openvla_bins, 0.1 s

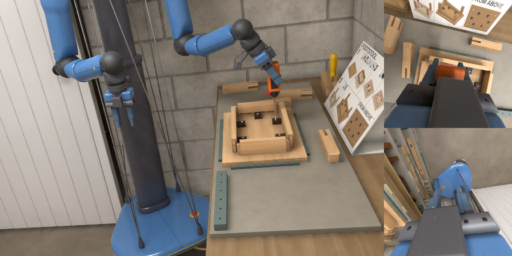R -237 -20 1431, 14 89 44, -99 9 13, 40. L 313 -183 1471, 62 72 32, -6 45 -89, 46. Base. Camera 753, -13 -89 -44

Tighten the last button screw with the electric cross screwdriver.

128 128 128 128 128 128 108 128 128 128 128 128 128 99 128 128 128
